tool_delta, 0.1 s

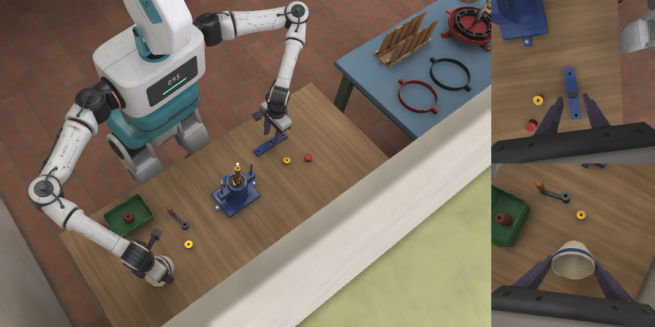R -226 1464 420, 10 99 13, 81 0 -58, 99. L 165 1490 963, -1 100 0, -61 -1 79, 49. Base. Camera 1546, 4 87 49, 100 -4 0

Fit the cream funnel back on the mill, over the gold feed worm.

R508500499500482500490 L500500500 B500500500
